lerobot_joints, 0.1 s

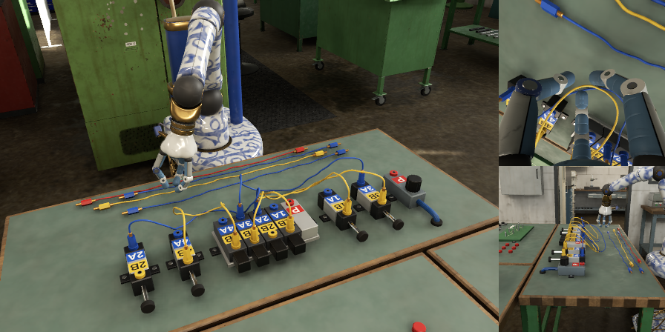R joints -4 18 -30 100 -6 56 -107, 475 -226 94, 4 -28 -96, 9 96 -27, 22, tips 0 -19 147, 17 9 147, -17 9 147. Torso joints 431. Base. Camera 1383 -368 701, -79 31 -53, 39 92 -3
{"j1.pos": -3.8, "j2.pos": 18.1, "j3.pos": -30.4, "j4.pos": 99.8, "j5.pos": -5.8, "j6.pos": 55.8, "j7.pos": -107.1, "grip.pos": 16, "thumb_x.pos": 0.0, "thumb_y.pos": -18.8, "thumb_z.pos": 146.7, "index_x.pos": 17.1, "index_y.pos": 9.5, "index_z.pos": 146.7, "middle_x.pos": -16.8, "middle_y.pos": 9.4, "middle_z.pos": 146.6, "t1.pos": 430.5, "forward.pos": 0.0, "left.pos": 0.0, "turn_left.pos": 0.0}

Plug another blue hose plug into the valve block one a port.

{"j1.pos": -11.8, "j2.pos": 15.6, "j3.pos": -35.3, "j4.pos": 110.4, "j5.pos": -22.8, "j6.pos": 46.9, "j7.pos": -95.0, "grip.pos": 16, "thumb_x.pos": 0.0, "thumb_y.pos": -18.5, "thumb_z.pos": 146.6, "index_x.pos": 16.8, "index_y.pos": 9.3, "index_z.pos": 146.6, "middle_x.pos": -16.7, "middle_y.pos": 9.3, "middle_z.pos": 146.6, "t1.pos": 430.5, "forward.pos": 0.0, "left.pos": 0.0, "turn_left.pos": 0.0}
